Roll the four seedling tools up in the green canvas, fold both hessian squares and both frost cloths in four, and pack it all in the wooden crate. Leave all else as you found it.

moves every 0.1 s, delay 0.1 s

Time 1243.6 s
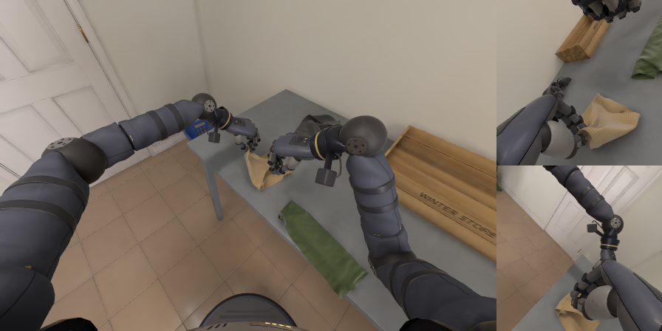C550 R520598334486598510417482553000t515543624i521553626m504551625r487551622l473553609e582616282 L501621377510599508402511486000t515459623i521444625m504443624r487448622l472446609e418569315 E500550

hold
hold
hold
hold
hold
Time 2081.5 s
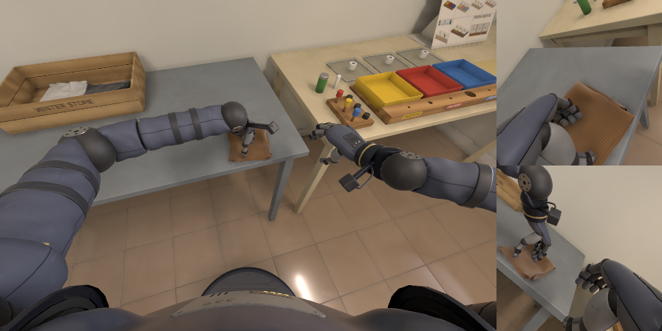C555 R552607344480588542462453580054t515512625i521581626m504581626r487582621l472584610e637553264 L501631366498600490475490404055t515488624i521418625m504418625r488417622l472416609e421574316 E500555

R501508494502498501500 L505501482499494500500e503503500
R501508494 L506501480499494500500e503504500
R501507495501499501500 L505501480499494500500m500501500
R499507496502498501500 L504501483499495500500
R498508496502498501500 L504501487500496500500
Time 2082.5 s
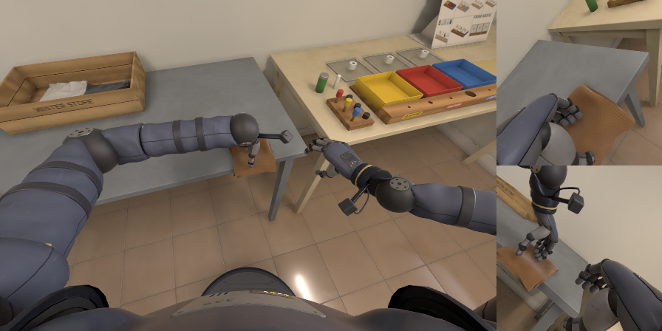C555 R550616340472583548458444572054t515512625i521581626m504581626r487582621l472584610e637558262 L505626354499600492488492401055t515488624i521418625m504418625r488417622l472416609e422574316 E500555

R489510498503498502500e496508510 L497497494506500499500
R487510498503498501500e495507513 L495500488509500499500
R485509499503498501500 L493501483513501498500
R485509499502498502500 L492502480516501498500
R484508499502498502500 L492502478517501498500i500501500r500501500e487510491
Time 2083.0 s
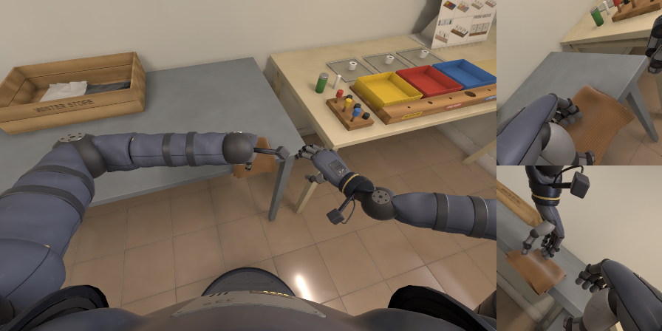C555 R542622339467580551457439567054t515512625i521581626m504581626r487582621l472584610e635563268 L502626348502599513487513402055t515488624i521418625m504418625r488417622l472416609e416577313 E500555

R484507499502499501500 L492501477517501497500e488510491
R485506500501499501500 L491502477517501497500e489513489
R485506500501499501500 L491503477518502498500e491514489
R485506499 L491503477518502498500e493514489
R487505500501499500500 L492502479516501498500
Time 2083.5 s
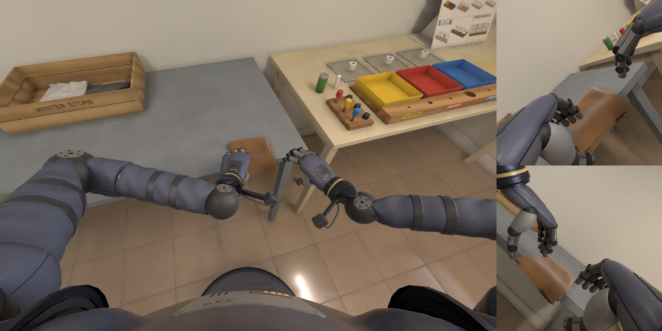C555 R533625339465577552457437565054t515512625i521581626m504581626r487582621l472584610e630569275 L497626336507589545486546412055t515488624i521419625m504418625r488418622l472416609e411584307 E500555

R488504500501499500500 L493502482514501498500
R491503500 L494503486511501498500
R493502500 L496502490508500499500
L498501495
R499500500 L500501498501500500500
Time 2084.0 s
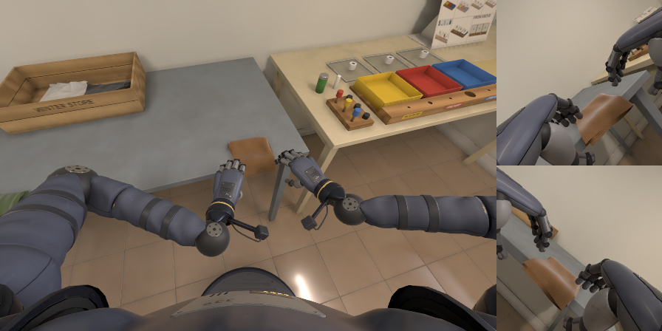C555 R529627339464577553457436564054t515512625i521581626m504581626r487582621l472584610e628572278 L495627330510579561487561422055t515488624i521419625m504418625r488418622l472416609e410590303 E500555

hold
hold
R494504504501499500500r500501500 L503505506500501500500i500499500
R487510509501497500500t500498500i500502500m500502500r500502500l500502500 L506510513501502500500t500502500i500498500m500499500r500498500l500498500e503498503
R483514514501496501500 L506513519503502499500e504497504
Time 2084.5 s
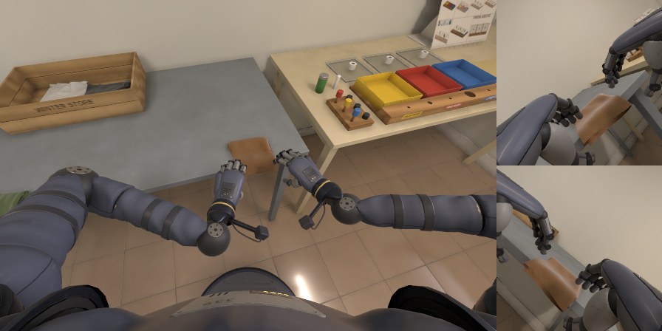C555 R526629341463577553455436562055t515512625i521582626m504582626r487583621l472585610e626574281 L496629333511578561486562423056t515488624i521418625m504418625r488417622l472415609e410589304 E500555

R482516517502496501500t500497500i500503500m500503500r500503500l500503500 L506515521504503499500t500503500i500497500m500497500r500497500
R485515518502497502500 L503514520504503499500l500499500
R489512518502498503500t500496500i500504500m500504500r500504500l500503499 L500512519505502499500t500504500i500496500m500496500r500497500l500497500
R493510518504499504500e488513507 L497511518507501499500r500497500
R495509517506500504500e488513506 L495509517507500498500m500497500
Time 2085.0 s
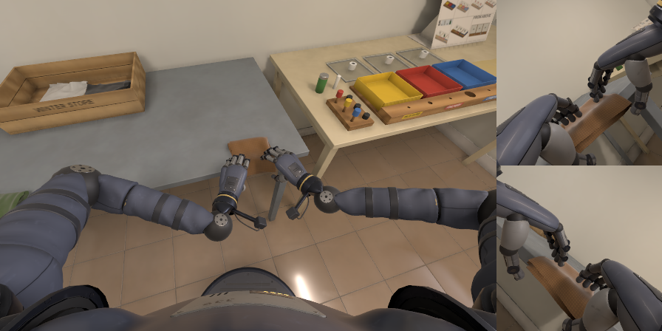C555 R519636351457572554456431557064t515507625i522587626m504587626r487587621l472589609e618582287 L497636344515572568484570430065t515493624i521413626m504413625r488413622l472411609e411590304 E500555

R495506516504500503500e490509506 L494505516505500498500
R496501515502500502500 L495501515m501500500
R497498511l500499500 L496498511
R499496506t500504500i499497500m500496500r500496500l500496501 L498496506t500496500i500504500m500504500r500504500l500503500
R500492502 L499493501i500501500m500501500r500505500l500505500e499494503
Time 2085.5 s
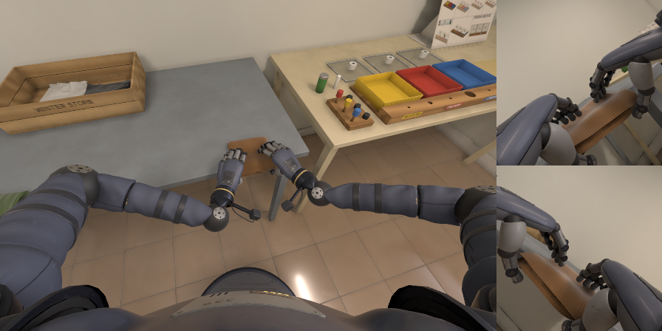C555 R516637357454568557458427554065t515506625i521587626m504587626r487588621l472589609e614585289 L495637351516568571485573433066t515494624i521413626m504413625r488412622l472411609e410589303 E500555

R501490499t500504500i500497500m500495500r500495500l500494500 L499491498t501491500i500504500m500502500r500505500l500504500
R502490497t500504500i500497500m500496500r500496500 L499491497t500496500i500505500m500505500r500504500l500503500
R502491497t500504500i500496500m500494500r500495500l500496500 L500492497t500496500r500505500l500505500
R502492498t500504500i500496500r500496500l500497500 L500491498t500497500i500505500m500505500
R501492498t500504500i500496500m500496500r500495500l500496500 L500491498t500496500i500505500m500505500r500505500l500504500
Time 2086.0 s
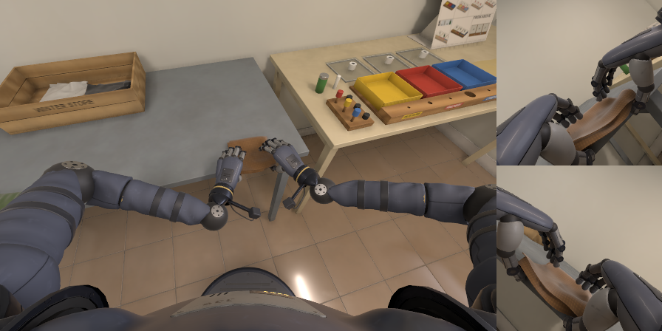C555 R517633357454568557458427554052t515513625i521581626m504579626r487580621l472581609e616583289 L495633350516568571485573433052t515486624i521420626m504419625r488420622l472419609e409587304 E500555

R501491499t500504500i500495500 L499491498t500496500i500505500m500505500
R501491500t500500499i500499500r500496500l500497500 L499492499t500495500m500501500r500505500l500504500
R500492501500500499500t500506499i500497499m500497499r500494500l500494500 L499493501t500499500i500501500m500502500r499500500l500501500
R499494503499500499500t500502500m500499499r501500500l501500500 L499493504499500501500m500501500
R498496505498500499500t500506499i500495499m500498499r500496500l500496500 L499495506498500501500e499492504
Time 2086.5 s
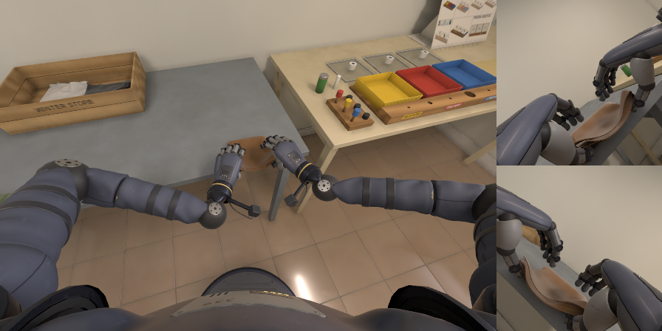C555 R518628357455569557457427554042t515518624i521576625m504574625r487573621l472575609e618580289 L494628350516569571485573433042t515481625i521425626m504424625r487425622l472423609e407585304 E500555

R497498506t500499500i500500501m500501500r500503500l500503500 L499498506498500500500e499493504
R498500505499500499500i500501501 L498499507
R499500505 L498500507499500500500
R499499504 L499500506
R499499503 L499500504
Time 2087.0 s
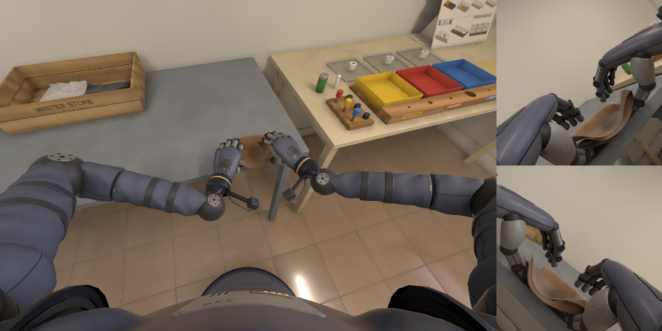C555 R517627360456570556456429555041t515518624i521575626m504575625r487576622l472578609e616579291 L494627354516571569485571431042t515482625i521425626m504424625r487424622l472423609e406582306 E500555

hold
L499500501
hold
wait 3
Ri500498499r500498500l500498500 L500500499t500499500i500501500r500504500l501503500
R500501499t500505500i500496499m500499500r500494500l500494500 Lt500494499i500503499m500501499r500507500l501506500
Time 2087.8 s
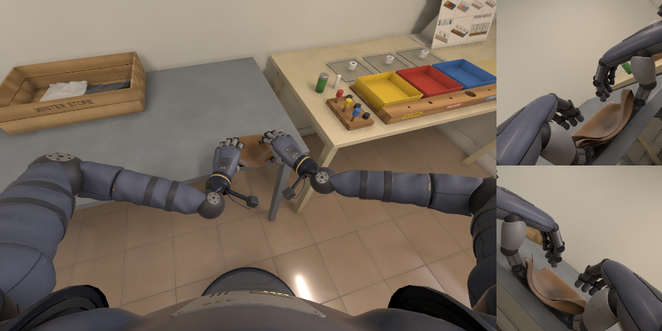C555 R516627360456570556456429555042t515518624i521575626m504575625r487576622l472578609e616579291 L493627354516571569485571431042t515482625i521425626m504424625r487424622l472423609e406582305 E500555

R501502498t500503500i500496500m500497500r500497500l500497500 L500501498t500497500i500504500m500503500r500503500l500503500
R502502498t500503500i500499500m500499500r500496500l500496500 L499502498t500497500i500502500m500501500r500503500l500503500
Rt500508499i500496500m500497500r500497500l500497500e500497501 L499502498t500492499i500504500m500502500r500502500l500502500
R501501499t500503500i500496500m500495500r500495500l500495500 L499502498t500496500i500505500m500504500r500505500l500504500
R501502498t500502500i500496500 L500502497t500497500
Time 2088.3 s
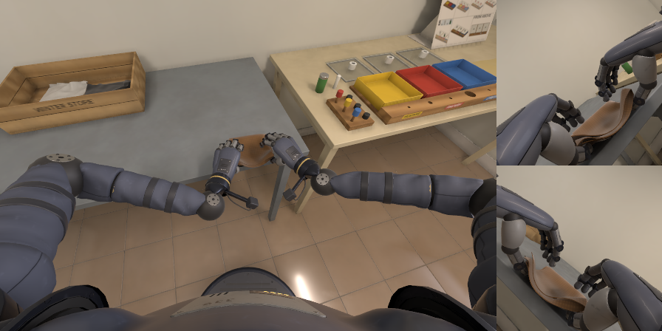C555 R517628360456570556456429555033t515523624i521571625m504573625r487570622l472571609e616579291 L493628354516571569485571431033t515476624i521429625m504427625r487430622l473428609e406582305 E500555

R502502498t500501501i500496500m500495500r500495500l501495500 L500502497t500498500i500504500m500504500r500505500l500505500
R502501498t500502501i500496500m500495500r500497500 L500501498t500497500i500505500m500504500
R501501498t500503500i500496500m500495500r500495500l500495500 L499501498t500497500i500505500m500504500r500505500l500505500
R501502498t500505500i500496500m500495500 L499502498t500497500i500505500m500504500
R501502499t500505500i500496500m500495500r500495500l500496500 L499502498t499497500i500505500m500504500r500505500l500505500
